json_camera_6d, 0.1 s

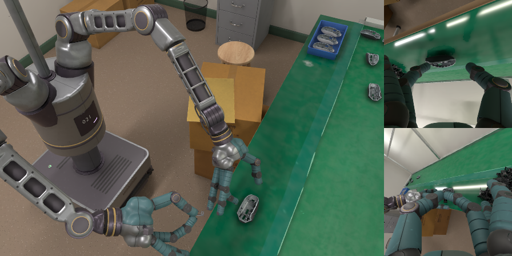R -6 304 1064, 92 9 39, -8 100 -5, 0, tips 0 -26 230, 37 124 232, 0 -2 231, -37 124 232. L 223 252 1337, 42 87 27, 77 -50 40, 109, tips 0 70 232, 37 -164 207, 0 -67 235, -37 -164 207. Camera 1254, -2 -65 -76
{"right": {"position": [-0.006, 0.304, 1.064], "rotation": [0.395, -0.018, -0.918, -0.078, 0.996, -0.053], "gripper": 0.000, "thumb": [0.000, -0.026, 0.230], "index": [0.037, 0.124, 0.232], "middle": [0.000, -0.002, 0.231], "ring": [-0.037, 0.124, 0.232]}, "left": {"position": [0.223, 0.252, 1.337], "rotation": [-0.482, -0.040, 0.875, 0.769, -0.498, 0.401], "gripper": 0.109, "thumb": [0.000, 0.070, 0.232], "index": [0.037, -0.164, 0.207], "middle": [0.000, -0.067, 0.235], "ring": [-0.037, -0.164, 0.207]}}

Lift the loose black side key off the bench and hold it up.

{"right": {"position": [-0.006, 0.304, 1.064], "rotation": [0.396, -0.018, -0.918, -0.077, 0.996, -0.053], "gripper": 0.000, "thumb": [0.000, -0.010, 0.224], "index": [0.037, 0.125, 0.232], "middle": [0.000, -0.025, 0.218], "ring": [-0.037, 0.125, 0.232]}, "left": {"position": [0.224, 0.270, 1.352], "rotation": [-0.501, -0.029, 0.865, 0.749, -0.515, 0.417], "gripper": 0.110, "thumb": [0.000, 0.070, 0.232], "index": [0.037, -0.163, 0.207], "middle": [0.000, -0.068, 0.235], "ring": [-0.037, -0.164, 0.206]}}
